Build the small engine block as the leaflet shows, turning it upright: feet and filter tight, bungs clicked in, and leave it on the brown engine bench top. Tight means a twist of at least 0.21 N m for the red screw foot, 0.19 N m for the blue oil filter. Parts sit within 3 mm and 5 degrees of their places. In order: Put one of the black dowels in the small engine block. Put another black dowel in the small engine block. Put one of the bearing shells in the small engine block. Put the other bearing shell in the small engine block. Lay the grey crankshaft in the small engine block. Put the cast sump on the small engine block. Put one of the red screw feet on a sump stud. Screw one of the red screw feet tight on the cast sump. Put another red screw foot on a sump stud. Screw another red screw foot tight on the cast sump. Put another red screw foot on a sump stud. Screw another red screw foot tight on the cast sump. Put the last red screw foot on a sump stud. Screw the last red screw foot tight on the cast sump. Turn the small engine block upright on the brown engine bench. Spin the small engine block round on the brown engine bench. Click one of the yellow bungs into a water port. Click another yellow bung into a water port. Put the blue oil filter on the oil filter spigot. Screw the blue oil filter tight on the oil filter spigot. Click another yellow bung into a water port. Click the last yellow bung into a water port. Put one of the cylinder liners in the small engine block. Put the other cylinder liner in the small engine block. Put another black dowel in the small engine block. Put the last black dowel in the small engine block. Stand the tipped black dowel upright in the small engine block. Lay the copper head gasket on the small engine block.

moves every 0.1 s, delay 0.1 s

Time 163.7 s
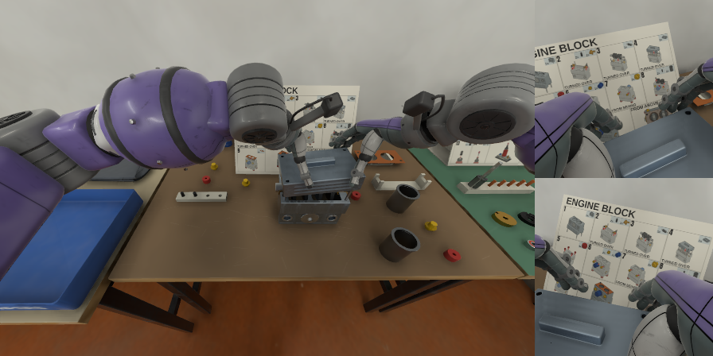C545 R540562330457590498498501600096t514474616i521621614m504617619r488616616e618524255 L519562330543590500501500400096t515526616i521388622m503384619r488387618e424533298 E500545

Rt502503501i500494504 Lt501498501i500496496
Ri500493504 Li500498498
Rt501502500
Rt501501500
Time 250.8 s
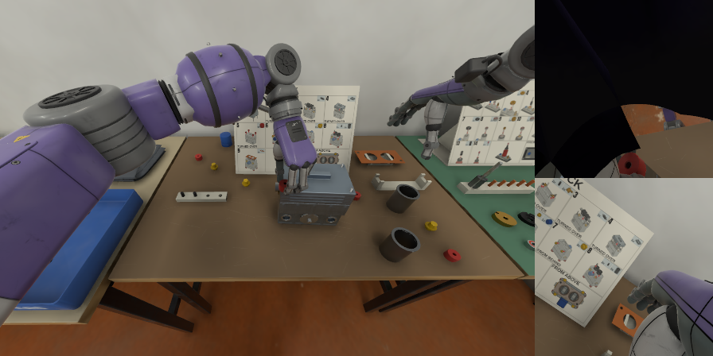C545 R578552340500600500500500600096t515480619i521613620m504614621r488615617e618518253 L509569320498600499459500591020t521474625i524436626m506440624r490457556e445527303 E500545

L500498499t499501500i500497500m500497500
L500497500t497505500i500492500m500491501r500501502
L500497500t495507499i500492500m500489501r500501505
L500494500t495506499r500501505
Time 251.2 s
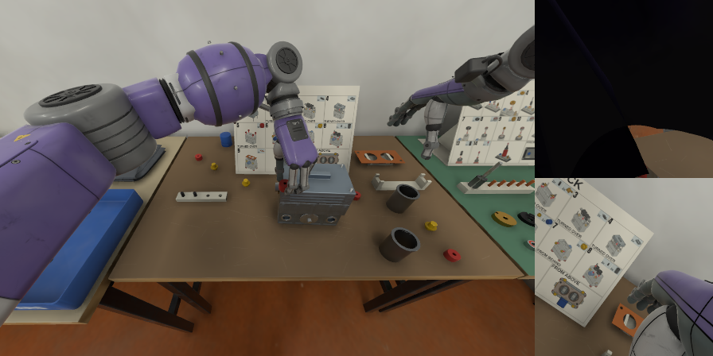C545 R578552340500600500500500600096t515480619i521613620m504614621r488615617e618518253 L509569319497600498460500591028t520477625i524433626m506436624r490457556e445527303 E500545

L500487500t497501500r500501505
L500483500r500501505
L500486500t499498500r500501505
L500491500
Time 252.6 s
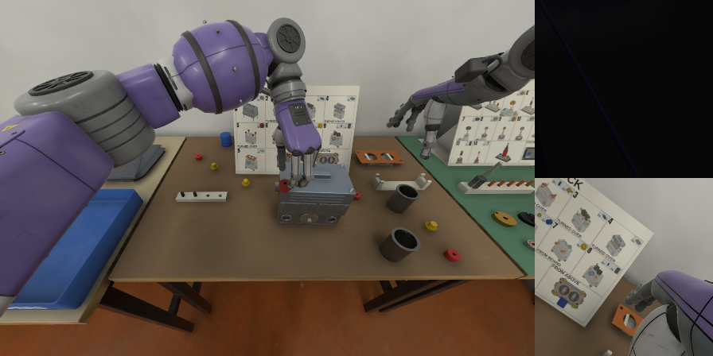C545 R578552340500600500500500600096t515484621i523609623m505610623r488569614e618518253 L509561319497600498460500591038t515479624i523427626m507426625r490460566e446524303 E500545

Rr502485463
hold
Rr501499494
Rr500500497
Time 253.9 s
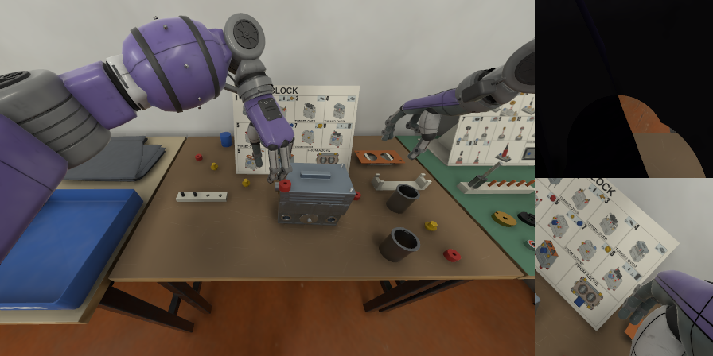C545 R577558341500600500476500597060t515510624i524584625m506587625r490540566e619521252 L496560323497600499438499579038t515479624i523427626m507426625r490460566e431523301 E500545

R498517502500480501500t500504500i500495500m500495500 L463497508500481500500
R498517502500480501500i500497500m500495500 L462497508500481500500
R497517502500480500500t500503500 L462496509500480500500
R497517502500481500500t500504500i500497500m500496500 L463496509500480500500e466497479
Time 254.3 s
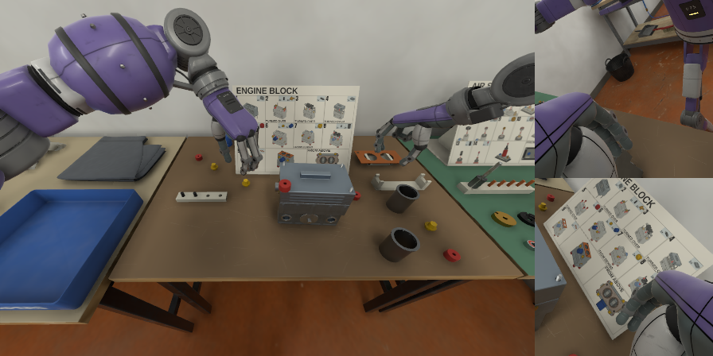C545 R576566341500600500448500586047t515515624i524577625m506578625r490540566e619523253 L480559326497600498418499558038t515479624i523427626m507426625r490460566e414524295 E500545

R498517501500481500500t501500500i500499500m500499500 L463497508501481500500e468496478
R498517501500480500500t500501500 L462496509501481500500e471498479
R498517502500480500500i500501500 L464497508500481500500e474501479
R498517502500480500500 L462496509500480500500e476499479
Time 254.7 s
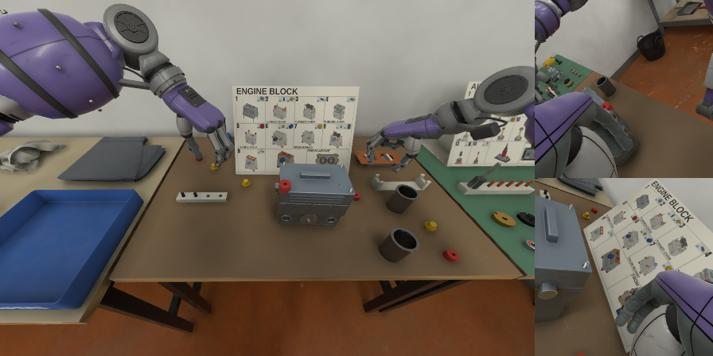C545 R575574342500600500424500564044t515517624i524576625m506576625r490540566e616526259 L462557330498600498404499528038t515479624i523427626m507426625r490460566e398523284 E500545

R497516502501480500500 L463496509501481500500e477498477
R498517502500480500500 L462496508501481500500
R498517502500481500500 L463497508500480500500
R497516502500481500500 L464496509500480500500
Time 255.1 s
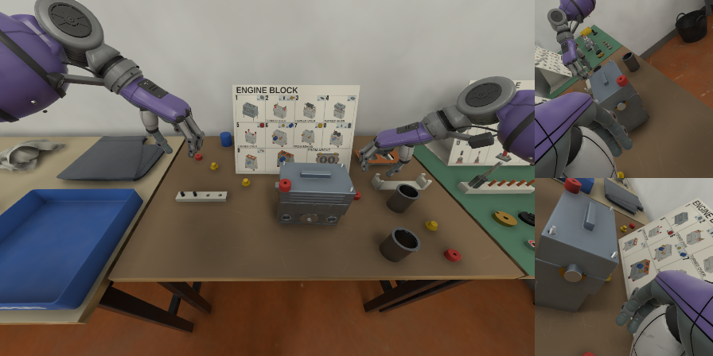C545 R574580343500600500410500543044t515517624i524576625m506576625r490540566e614528263 L448555333499600499400499504038t515479624i523427626m507426625r490460566e391522277 E500545

R497518501500480499500 L462497509500480500500
R498517502500480499500 L463497508501481500500
R498517502500480500500 L462497508501481500500e488498482
R498517502500481500500 L464496508501481500500e490497484
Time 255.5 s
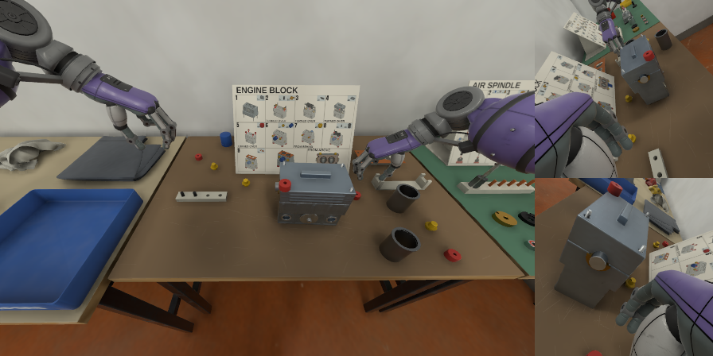C545 R573587343500600500401500515044t515517624i524576625m506576625r490540566e609532271 L432554337500600499403500474038t515479624i523427626m507426625r490460566e385523269 E500545

R498517502500481500500 L466496508501482500500e491497484
R497517502500480500500 L473498506500486500500
R497515502500482500500 L483498504500491500500
R498512501500486499500 L491499502
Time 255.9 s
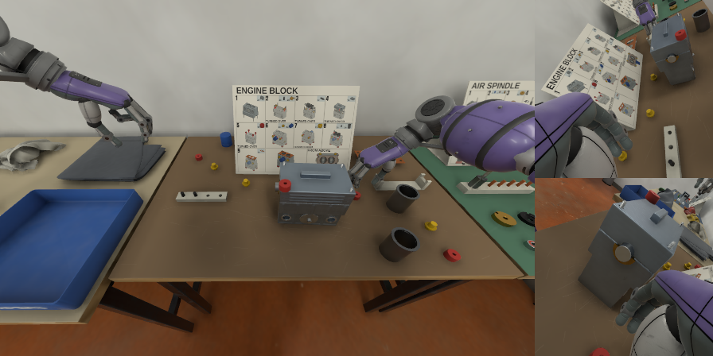C545 R571595344499600500401499483044t515517624i524576625m506576625r490540566e600537281 L419553340500600500412500452038t515479624i523427626m507426625r490460566e381522262 E500545

R499508501500491499500
R500504500500495499500
hold
L501500500500499500500
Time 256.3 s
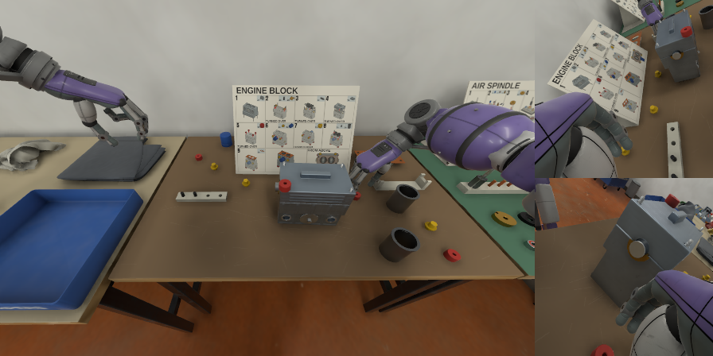C545 R571598344500600500403500474044t515517624i524576625m506576625r490540566e597538283 L418552340500600500413500451038t515479624i523427626m507426625r490460566e381522262 E500545

R500500500
hold
hold
R500503500
R500506500
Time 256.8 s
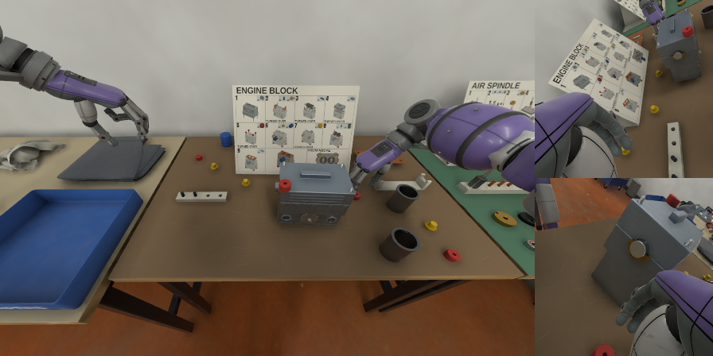C545 R571598345500600500403500474044t515517624i524576625m506576625r490540566e597538283 L418552340500600500413500450038t515479624i523427626m507426625r490460566e381522262 E500545

R500512501
R499517501e495504503
R499519501
R500519501
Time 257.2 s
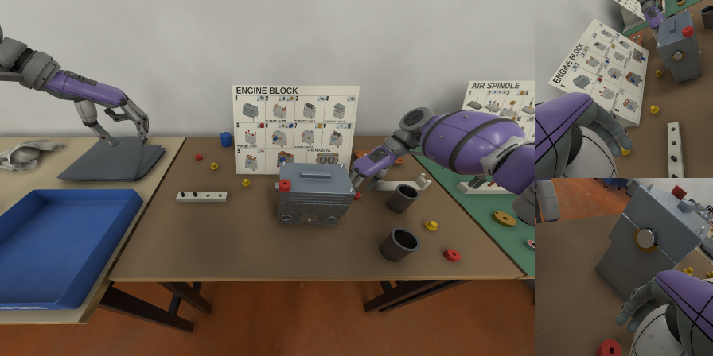C545 R571603345500600500403500474044t515517624i524576625m506576625r490540566e595540284 L418553340500600500413500450038t515479624i523427626m507426625r490460566e381522262 E500545

R500515500
R500509500
R500504500
hold
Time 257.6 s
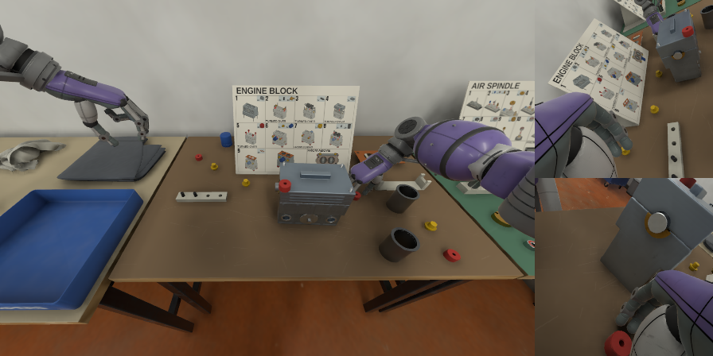C545 R571609345500600500403500474044t515517624i524576625m506576625r490540566e593542285 L418553340500600500413500450038t515479624i523427626m507426625r490460566e381522262 E500545

R500500500
hold
Rt500502500i500498500m500498500
Rt500505500i500495500m500495500
Ri500495500
Rt500504500i500495500m500495500
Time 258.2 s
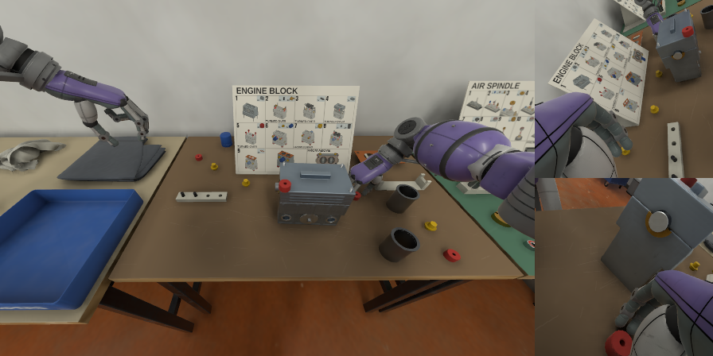C545 R571609345500600500403500474038t515520624i524573625m506573625r490540566e593543285 L418553340500600500413500450038t515479624i523427626m507426625r490460566e381522262 E500545

Rt500504500i500495500m500495500
Rt500504500i500495500m500495500
Rt500504500i500495500m500495500
Rt500504500i500495500m500495500
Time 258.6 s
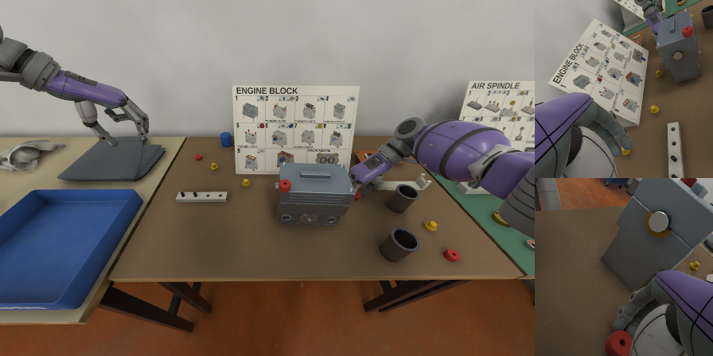C545 R571609345500600500403500474026t515525624i524566626m506567625r490540566e593543285 L418553340500600500413500450038t515479624i523427626m507426625r490460566e381522262 E500545

Rt500504500i500495500m500495500
Rt500505500i500494500m500495500
Rt500503499i500498499m500499499
Rt501512497i499495498m500496498r500500498
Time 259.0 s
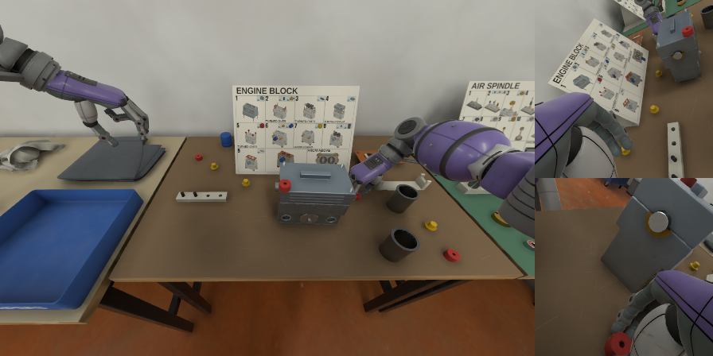C545 R571609345500600500403500474022t515526625i524563626m506563626r490540566e593543285 L418553340500600500413500450038t515479624i523427626m507426625r490460566e381522262 E500545

Rt502520494i498492497m500492496r500500497
Rt502522493i498490497m500490496
Ri498489497m500489496r500500497
R500498500r500500497
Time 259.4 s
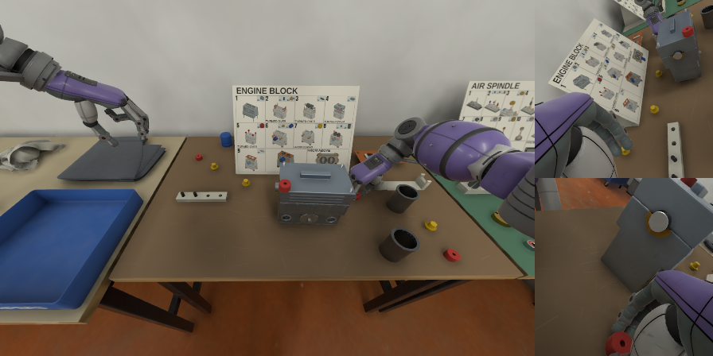C545 R571609345500600500403500474019t516529624i523563625m506564625r490540563e593543285 L418553340500600500413500450038t515479624i523427626m507426625r490460566e381522262 E500545

R500496500
R500491500r500500497
R500488500
R500489500
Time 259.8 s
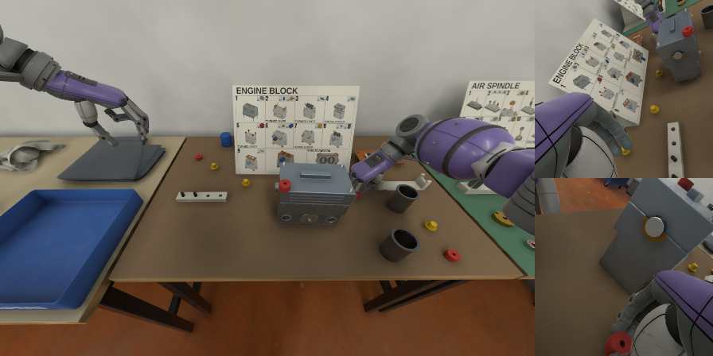C545 R571606345500600500403500474019t515529624i523562626m507563625r490540559e594541284 L418553340500600500413500450038t515479624i523427626m507426625r490460566e381522262 E500545

R500492500r500501498
R500496500
hold
Rr500501499
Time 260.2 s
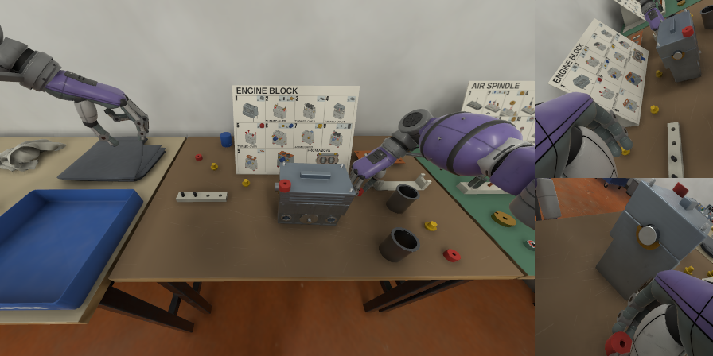C545 R571604345500600500403500474019t515529624i523562626m507563625r490542557e595540284 L418553340500600500413500450038t515479624i523427626m507426625r490460566e381522262 E500545

hold
R500499500
R500494500m499489495r500501499
R500486500
R500473500
R500460500
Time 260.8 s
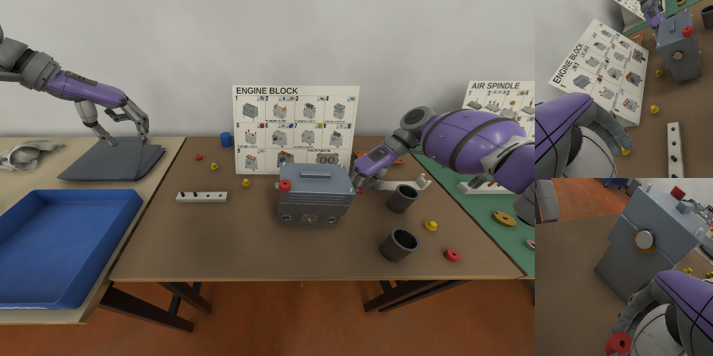C545 R571601345500600500403500474019t516529624i523562626m506563625r490543556e596539284 L418553340500600500413500450038t515479624i523427626m507426625r490460566e381522262 E500545

R498451500500497500500e503476501
R495450499499494500500e498475504
R491456499499489501500e491480509
R488468498499484501500e485486513
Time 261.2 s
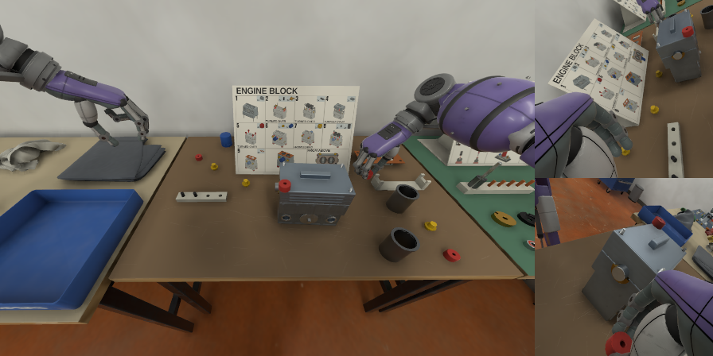C545 R570579345500600500405500468019t516529624i523562626m506563625r490543556e596528285 L418553340500600500413500450038t515479624i523427626m507426625r490460566e381522262 E500545

R487477498499481500500
R487483498499481500500
R486487497500481500500
R486489497500481500500
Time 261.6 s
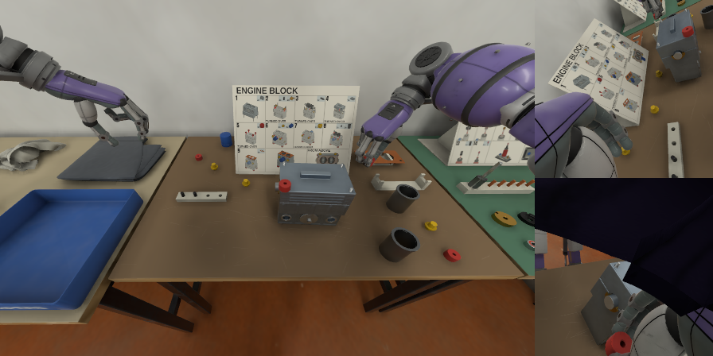C545 R565571344500600499415499447019t516529624i523562626m506563625r490543556e590525289 L418552340500600500413500450038t515479624i523427626m507426625r490460566e381522262 E500545

R487491497499481500500
R487492498499481500500
R486492498500481500500e482488509
R485492497500481500500e481478509
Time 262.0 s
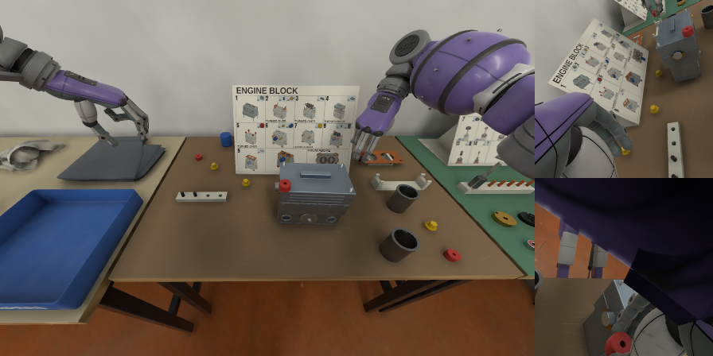C545 R559566343499600499433499426019t516529624i523562626m506563625r490543556e583523293 L418553340500600500413500450038t515479624i523427626m507426625r490460566e381522262 E500545

R487492497499481500500e479475507
R488491498499481500500
R487492498499481500500
R486492497500482500500e477476503
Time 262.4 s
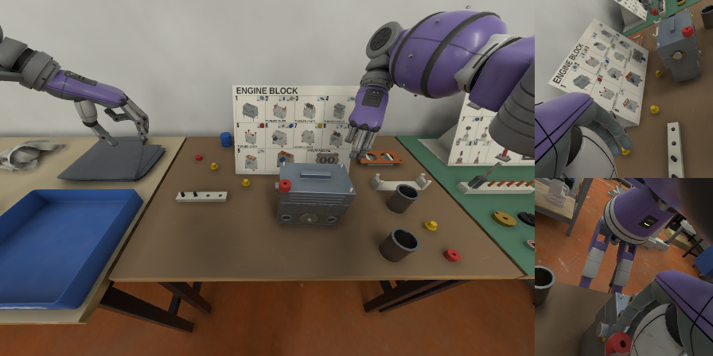C545 R553562341500600498460498408019t516529624i523562626m506563625r490543556e572512297 L418553340500600500413500450038t515479624i523427626m507426625r490460566e381522262 E500545

R487494497500482500500e476478503
R488497498500483500500e479485501
R491505499500488500500
R496512499500495500500
